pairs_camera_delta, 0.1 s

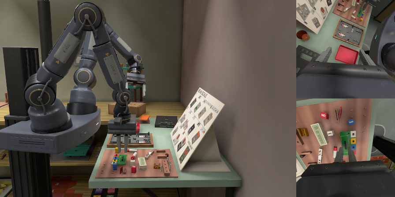R -105 209 980, -1 98 19, -100 -1 -1, 15. L -73 -27 1353, 3 90 -42, -95 -11 -30, 90. Base. Camera 443, 1 -98 -19

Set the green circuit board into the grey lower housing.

R: position x=+0 y=+2 z=+0 rotation rx=+0.0 ry=+0.0 rz=+0.1 | L: position x=-15 y=+29 z=+36 rotation rx=-5.5 ry=+10.7 rz=-5.5 | base forward=+0 left=+0 turn_left=+0.0
